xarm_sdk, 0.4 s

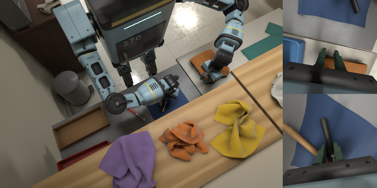R 318 39 18, 1 0 -100, 74 67 1, 22. L 354 262 100, 0 -20 -98, -100 1 0, 25. Base. Camera 610 -234 1045, -35 13 -93, 47 88 -6
right.set_servo_cartesian([318.3, 39.3, 17.9, 179.7, 0.1, 132.0])
right.set_gripper_position(173)
left.set_servo_cartesian([353.6, 261.8, 99.7, 180.0, -11.7, -90.8])
left.set_gripper_position(191)
base.move(0.0, 0.0, 0.0)

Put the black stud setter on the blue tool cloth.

right.set_servo_cartesian([322.4, 39.2, 32.9, 179.6, 0.1, 132.0])
right.set_gripper_position(114)
base.move(-0.2, 0.0, 0.0)
